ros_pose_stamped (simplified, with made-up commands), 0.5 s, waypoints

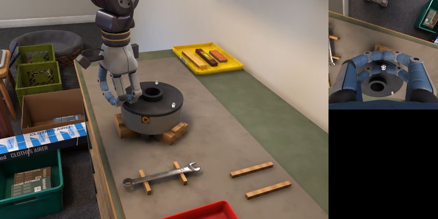R 735 203 106, -1 0 -100, -29 96 0, 0, tips 19 -7 130, 18 5 130, -18 12 130, -18 -11 131. Base. Camera 617 -377 483, 31 77 -56, 94 -35 4
pose: {position: {x: 0.7353, y: 0.2035, z: 0.1060}, orientation: {x: 0.147, y: -0.989, z: 0.000, w: 0.003}}
gripper: {position: 0.0000}
thumb: {thumb_x: 0.0189, thumb_y: -0.0075, thumb_z: 0.1300}
index: {index_x: 0.0184, index_y: 0.0054, index_z: 0.1300}
middle: {middle_x: -0.0184, middle_y: 0.0124, middle_z: 0.1305}
ring: {ring_x: -0.0184, ring_y: -0.0114, ring_z: 0.1310}
base: {forward: 0.0000, left: 0.0000, turn_left: 0.000}

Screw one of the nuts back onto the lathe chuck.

pose: {position: {x: 0.7406, y: 0.2219, z: 0.1059}, orientation: {x: -0.398, y: -0.917, z: 0.000, w: 0.002}}
gripper: {position: 0.0001}
thumb: {thumb_x: 0.0189, thumb_y: -0.0057, thumb_z: 0.1294}
index: {index_x: 0.0184, index_y: 0.0033, index_z: 0.1284}
middle: {middle_x: -0.0184, middle_y: 0.0089, middle_z: 0.1287}
ring: {ring_x: -0.0184, ring_y: -0.0058, ring_z: 0.1288}
